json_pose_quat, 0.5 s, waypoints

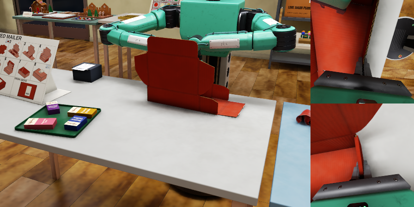R 584 -117 36, 46 -3 -89, -6 -100 0, 9. L 494 41 43, 1 -1 -100, -100 5 -1, 3. Base. Camera 1884 459 567, -84 -37 -39, -41 91 0
{"right": {"position": [0.584, -0.117, 0.036], "rotation": [0.007, 0.972, -0.028, 0.235], "gripper": 0.009}, "left": {"position": [0.494, 0.041, 0.043], "rotation": [0.001, -0.689, 0.725, -0.008], "gripper": 0.003}, "base": [0.000, 0.000, 0.000]}

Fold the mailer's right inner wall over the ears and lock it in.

{"right": {"position": [0.583, -0.118, 0.007], "rotation": [0.006, 0.971, -0.029, 0.236], "gripper": 0.008}, "left": {"position": [0.494, 0.042, 0.043], "rotation": [-0.005, -0.692, 0.722, -0.006], "gripper": 0.000}}
